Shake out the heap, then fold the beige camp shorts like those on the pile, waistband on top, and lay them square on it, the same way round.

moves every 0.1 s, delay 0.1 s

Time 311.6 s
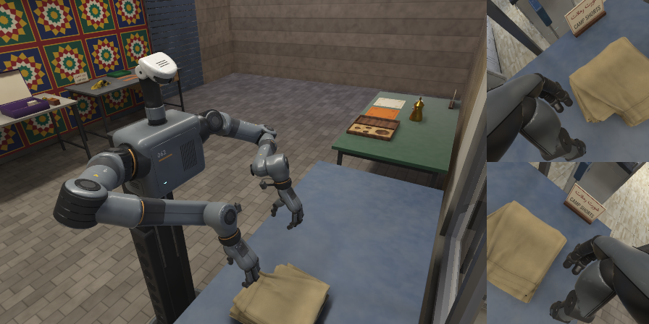C529 R491691421474594521579534449057t517509624i527584625m506584625r484584621e412596385 L529691480470594515421466551057t517490624i527417625m506416624r484416621e519649576

hold
R500500500
hold
L499500501
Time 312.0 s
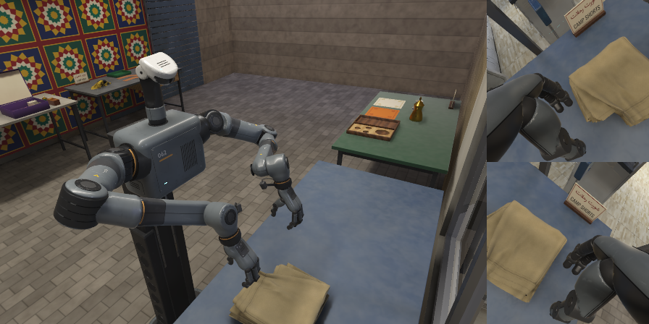C529 R491691421473594521579534449057t517509624i527584625m506584625r484584621e411596385 L529691479469594515421466551057t517490624i527417625m506416624r484416621e519649576

hold
hold
hold
hold
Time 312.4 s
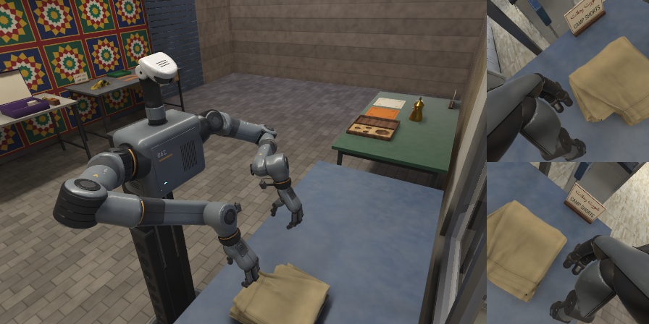C529 R491691421473594521579534449057t517509624i527584625m506584625r484584621e411596385 L529691480469594515421466551057t517490624i527417625m506416624r484416621e519649576

hold
hold
hold
hold
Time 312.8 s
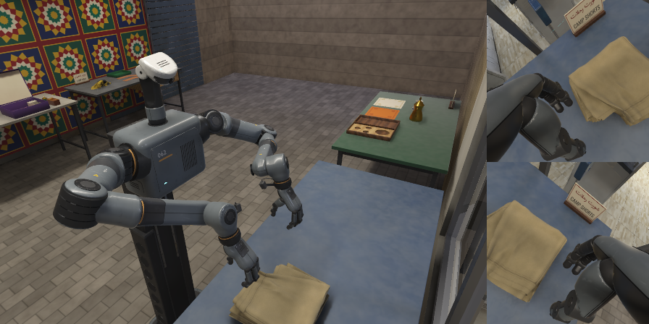C529 R491691421473594521579534449057t517509624i527584625m506584625r484584621e411596385 L529691480469594515421466551057t517490624i527417625m506416624r484416621e519649576

hold
hold
hold
hold
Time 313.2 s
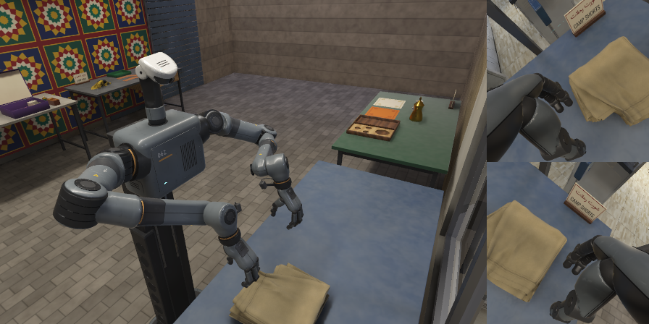C529 R491691421473594521579534449057t517509624i527584625m506584625r484584621e411596385 L529691480469594515421466551057t517490624i527417625m506416624r484416621e519649576

done
